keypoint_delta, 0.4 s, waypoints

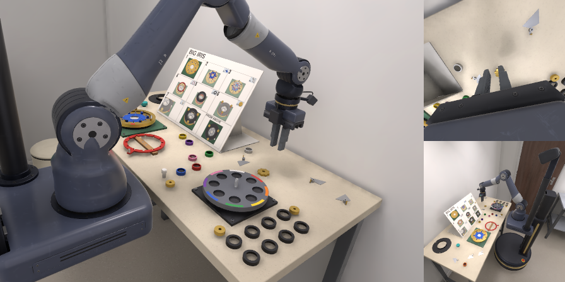R 234 380 818, 0 100 2, 60 1 -80, 20. Base. Camera 468, 4 43 90, 100 -9 0

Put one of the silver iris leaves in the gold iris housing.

R619518455500501501496500487 B500500500
